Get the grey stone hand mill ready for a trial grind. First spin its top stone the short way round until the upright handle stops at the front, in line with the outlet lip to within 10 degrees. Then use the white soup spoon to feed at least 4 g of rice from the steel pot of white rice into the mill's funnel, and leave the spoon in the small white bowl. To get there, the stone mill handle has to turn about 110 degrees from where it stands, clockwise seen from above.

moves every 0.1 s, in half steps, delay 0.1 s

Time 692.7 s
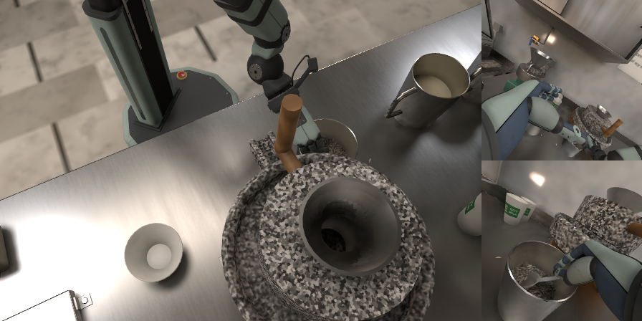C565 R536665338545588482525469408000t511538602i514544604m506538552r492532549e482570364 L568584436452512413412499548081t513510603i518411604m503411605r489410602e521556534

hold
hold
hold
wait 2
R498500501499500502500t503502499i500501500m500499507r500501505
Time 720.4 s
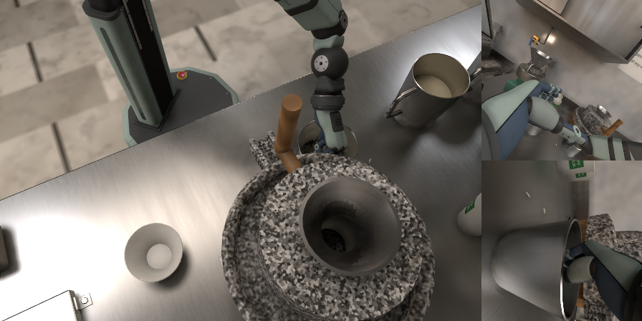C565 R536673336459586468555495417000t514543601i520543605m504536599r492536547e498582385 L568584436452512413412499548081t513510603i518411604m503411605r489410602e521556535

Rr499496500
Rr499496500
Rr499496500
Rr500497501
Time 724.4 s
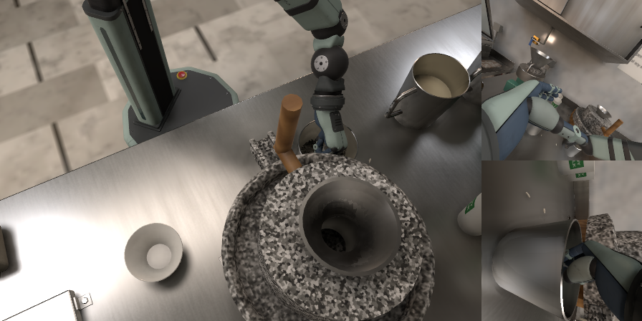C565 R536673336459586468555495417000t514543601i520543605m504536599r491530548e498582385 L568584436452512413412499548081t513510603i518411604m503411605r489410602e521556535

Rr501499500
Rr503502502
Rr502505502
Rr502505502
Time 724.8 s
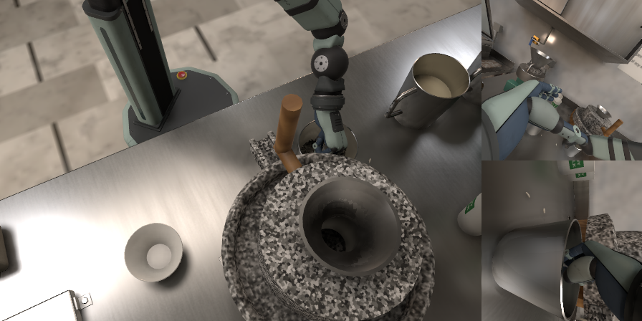C565 R536673336459586468555495417000t514543601i520543605m504536599r492529549e498582385 L568584436452512413412499548081t513510603i518411604m503411605r489410602e521556535

Rr501505502
Rr500504502
Rr499502501
Rr498498500
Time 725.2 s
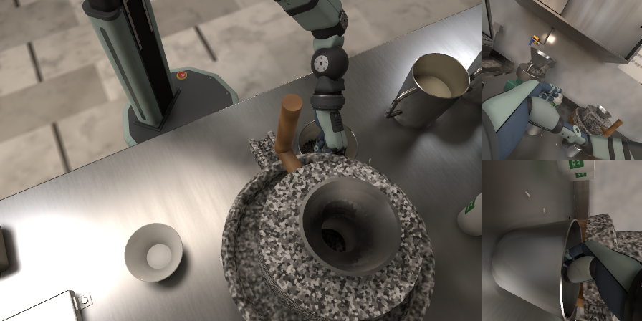C565 R536673336459586468555495417000t514543601i520543605m504536599r493535551e498582385 L568584436452512413412499548081t513510603i518411604m503411605r489410602e521556535

Rr498495498
Rr498495498
Rr498495498
Rr499496497
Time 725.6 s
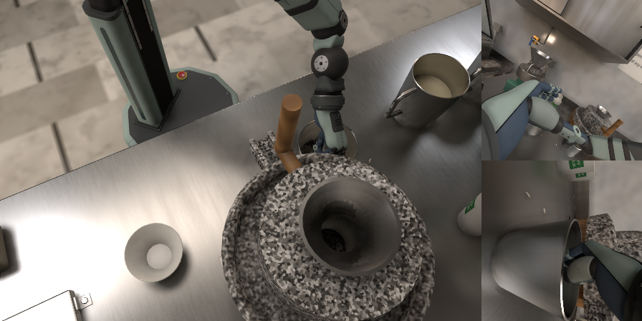C565 R536673336459586468555495417000t514543601i520543605m504536599r490531549e498582385 L568584436452512413412499548081t513510603i518411604m503411605r489410602e521556535

Rr502498498
Rr503501499
Rr503504501
Rt502515491i495486493r501504502
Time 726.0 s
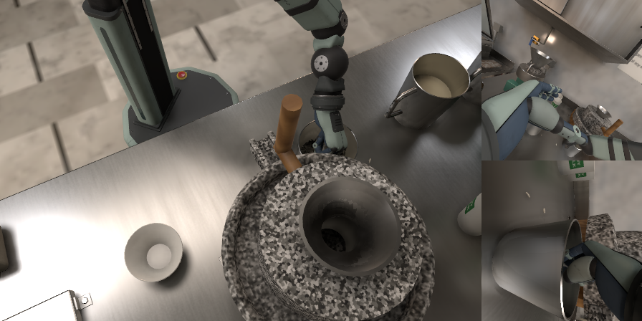C565 R536673336459586468555495417000t514543601i520543605m504536599r492529547e498582385 L568584436452512413412499548081t513510603i518411604m503411605r489410602e521556535

R496500499t500506497i498495498m500499500r500500501
R496504499t499499499i500501500m500501500r499498500
R496506499t499498499i500502500
R495504497t499498499i500501500m500502500
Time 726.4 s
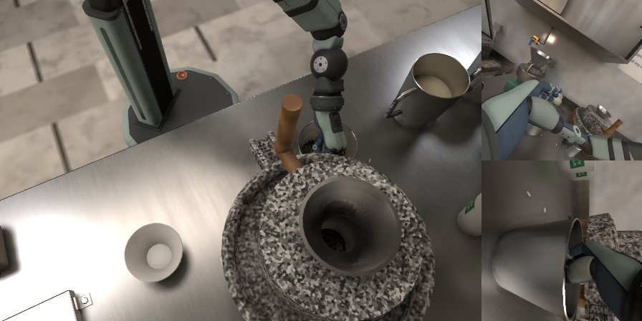C565 R536674336459586468555495417000t514542601i521545605m504536599r492530548e498583385 L568584436452512413412499548081t513510603i518411604m503411605r489410602e521556535

R493504498t499498500i500501501m500502501r499499499
R493504498t499496501i501503501m500505502r500499500
Rt498491502i501506500m500509503r500500502
Rt498488503i501506500m500511505r500502505
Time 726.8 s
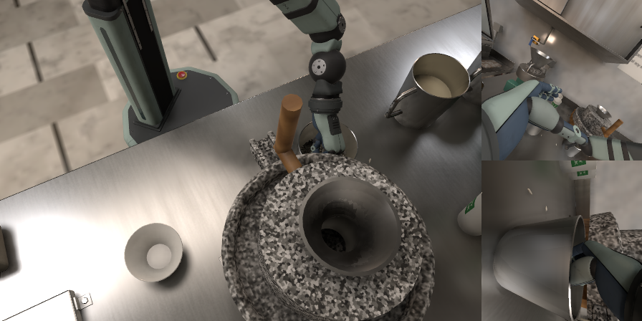C565 R535675336459586468555495417000t514540600i522547606m504538599r491529548e498583384 L568584436452512413412499548081t513510603i518411604m503411605r489410602e521556535

R498500501t498488503i499505500m500511505r500503504
Rt499491502m501508503r500504505
Ri498501500
Rt500497501m501503501r500502503
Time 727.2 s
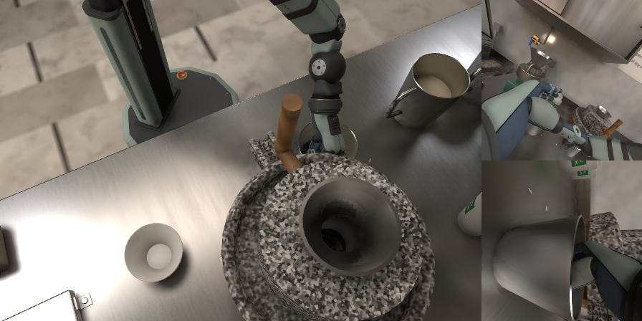C565 R535675336459586468555495417011t512528603i521553606m505551604r491532553e498584384 L568584436452512413412499548081t513510603i518411604m503411605r489410602e521556535

Rt501499501i499500499
hold
hold
hold
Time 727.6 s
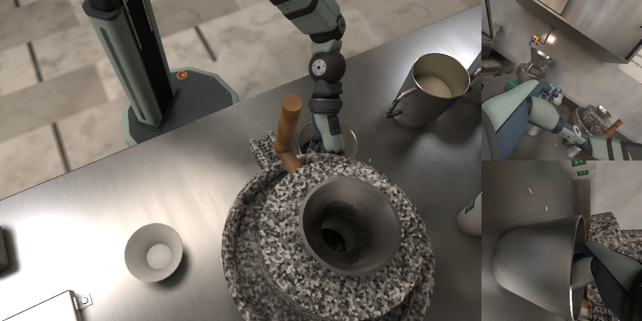C565 R535675336459586468555495417014t513526604i520552605m505553605r491533555e498584384 L568584436452512413412499548081t513510603i518411604m503411605r489410602e521556535

hold
hold
hold
hold
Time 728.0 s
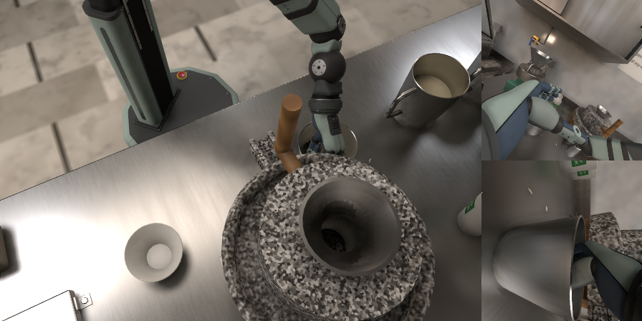C565 R535675336459586468555495417014t513526604i520553605m505553605r491533555e498584384 L568584436452512413412499548081t513510603i518411604m503411605r489410602e521556535

hold
hold
R498494501
R499488502
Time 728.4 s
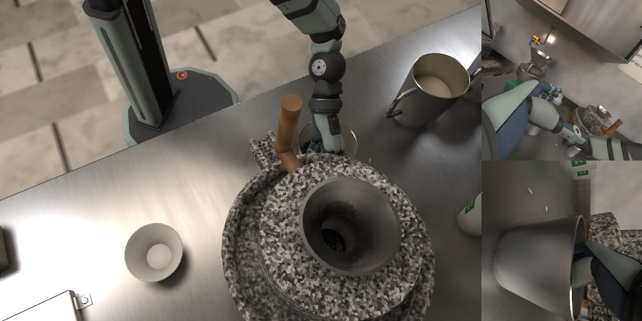C565 R535675336459586468555495417014t513526604i520553605m505553605r491533555e498584384 L568584436452512413412499548081t513510603i518411604m503411605r489410602e521556535

R501476504
R504466507
R506460507
R506460507501500496500
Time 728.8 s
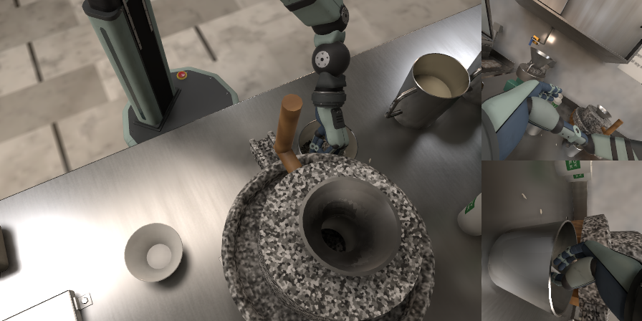C565 R536669337459586468555495417014t513526604i520553605m505553605r491533555e497580385 L568584436452512413412499548081t513510603i518411604m503411605r489410602e521555535

R503468510505500486500
R501474512508500475500
R500478515510500468500
R498480517511500464500
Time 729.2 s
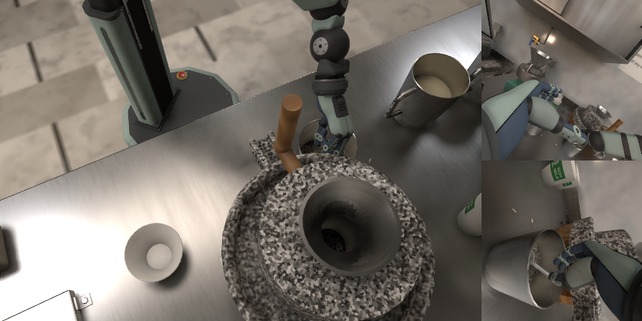C565 R538663339471592472554491416014t513526604i520553605m505553605r491533555e494572383 L568584436452512413412499548081t513510603i518411604m503411605r489410602e521556535

R498480517509500464500
R500480516509502464500
R500482516511502464500
R498482517511500464500
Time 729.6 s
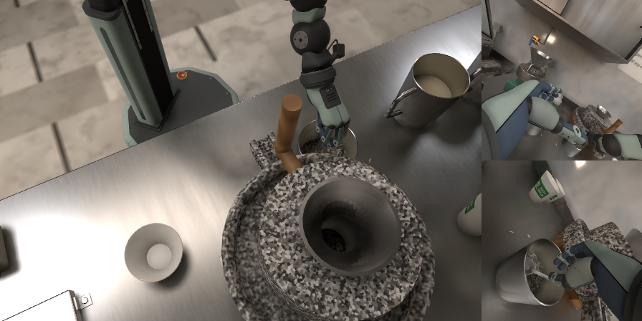C565 R539659343497598479550483415014t513526604i520553605m505553605r491533555e487563377 L568584436452512413412499548081t513510603i518411604m503411605r489410602e521556535

R498482515511500464500
R500484515509500466500
R499488511506500476500
R498492507505500486500
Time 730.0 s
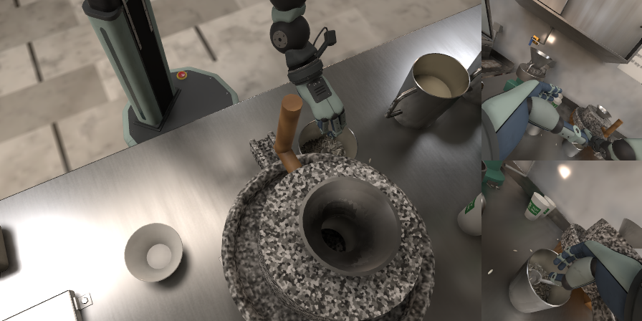C565 R540655347523596486545477413014t513526604i520553605m505553605r491533555e481559371 L567584436452512413412499548081t513510603i518411604m503411605r489410602e521556534

hold
hold
hold
hold
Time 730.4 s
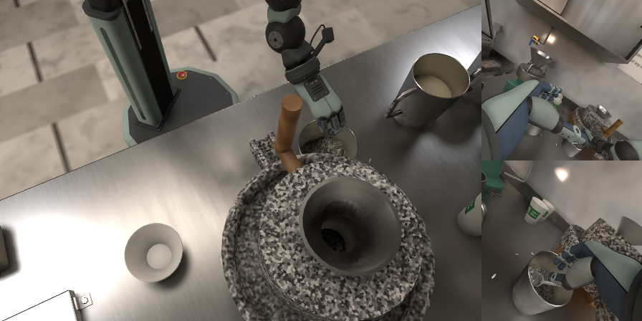C565 R540655347526596488544477413014t513526604i520553605m505553605r491533555e479558370 L568584436452512413412499548081t513510603i518411604m503411605r489410602e521556534

hold
Rt499495501i499507502m500496497
Rt499483503i498520503m499486485
Rt500471501i495530501m499483470
Rt500469498i495529497m500489466
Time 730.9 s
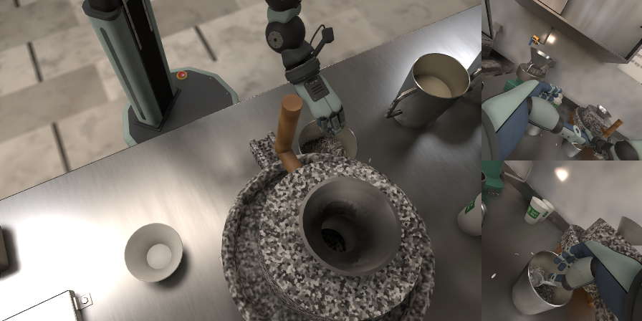C565 R540655347526596488544477413020t512521605i520560607m505547601r491533555e479558370 L568584436452512413412499548081t513510603i518411604m503411605r489410602e521556534

Rt501478496i495519496m501497473
Ri496509497m501501485
hold
hold
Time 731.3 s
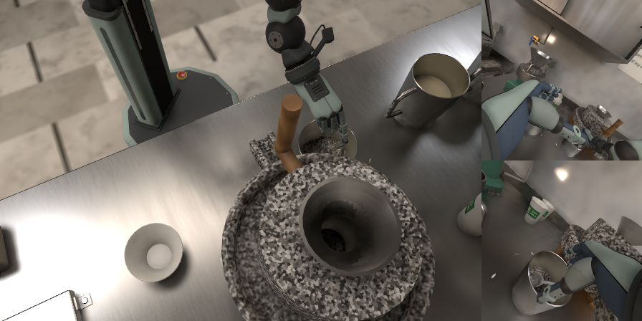C565 R540655347526596488544477413058t513492604i514588604m505537565r491533555e479558370 L568584436452512413412499548081t513510603i518411604m503411605r489410602e521556534

Rm500500499
Rt500508501i500497501
Rt500511501i500494501
Rt499514501i500491501
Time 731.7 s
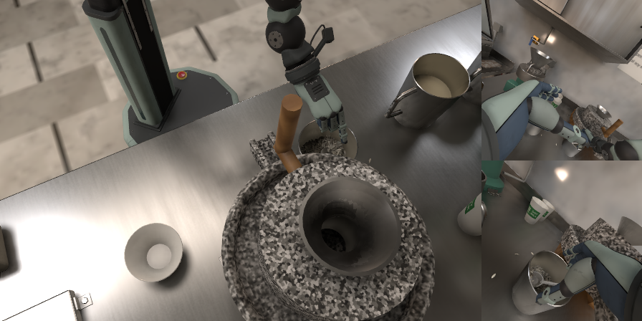C565 R540655347526596488544477413056t513493604i512587605m505537563r491533555e479558370 L568584436452512413412499548081t513510603i518411604m503411605r489410602e521556534

Rt499512500i500490500
Rt500512500i500493499
Rt500512500
Rt500512500i500496499
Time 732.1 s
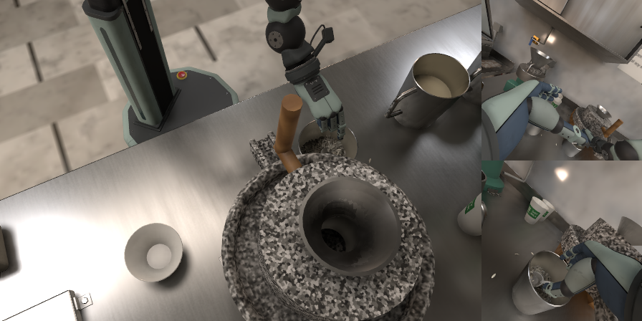C565 R540655347526596488544477413034t512508604i513574606m505537563r491533555e479558370 L568584436452512413412499548081t513510603i518411604m503411605r489410602e521556534

Rt500511500i500493500
Rt500509500i500490500
Rt500508500i500489500
Rt500507500i500489500
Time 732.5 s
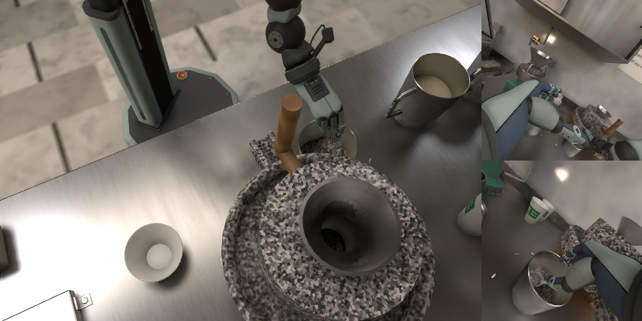C565 R540655347526596488544477413018t513520604i513566605m505537563r491533555e479558370 L568584436452512413412499548081t513510603i518411604m503411605r489410602e521556534

Rt500502500i500489500
Rt500502500i500494500
Rt500499500i500496500
Rt501506499i501493498m500500499
